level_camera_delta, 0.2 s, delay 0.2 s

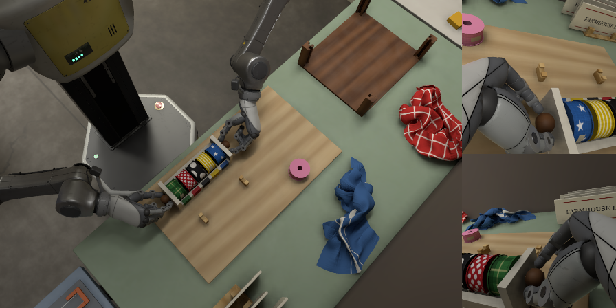R -183 1034 247, 66 62 42, 68 -25 -69, 16, tips 15 28 134, 17 73 135, 7 47 76, -11 43 70. L -5 1038 418, -68 61 -41, -67 -29 68, 17, tips 15 -28 134, 16 -74 136, 7 -47 75, -11 -44 70. Base. Camera 1093, 0 94 35, 100 0 0

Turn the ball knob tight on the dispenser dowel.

R500501501474500473499t500500500i500500500m499500503r500500501 L500501499528501525500t500499500i500500500m499500503r500500501 B500500500
